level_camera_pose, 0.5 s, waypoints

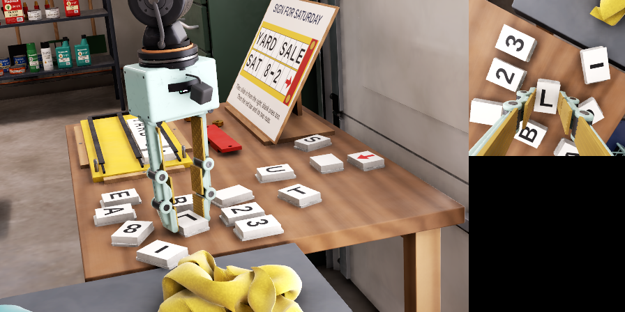R -115 426 1071, 0 100 0, -84 0 -55, 44. Camera 456, -3 30 95, 100 9 0
R471607518500600500416500445044

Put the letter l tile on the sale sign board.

R471604518500600500416500445034
